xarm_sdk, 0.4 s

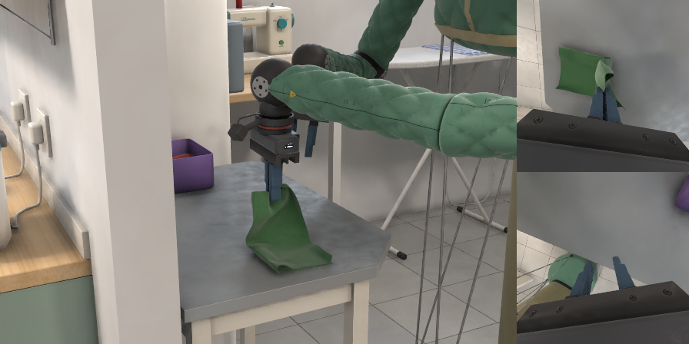R 481 -144 93, 20 19 -96, 71 -70 0, 36. L 644 186 113, 1 -5 -100, 17 -98 5, 3. Base. Camera 1019 1442 560, -25 -92 -30, -96 27 -2
right.set_servo_cartesian([480.5, -143.6, 92.7, 179.8, -16.0, 45.3])
right.set_gripper_position(281)
left.set_servo_cartesian([644.0, 185.6, 113.4, 177.2, -0.3, 9.9])
left.set_gripper_position(22)
base.move(0.0, 0.0, 0.0)

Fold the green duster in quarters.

right.set_servo_cartesian([480.2, -143.2, 92.8, 179.8, -16.0, 45.3])
left.set_servo_cartesian([637.9, 211.5, 100.1, 169.3, -0.2, 9.9])
left.set_gripper_position(43)
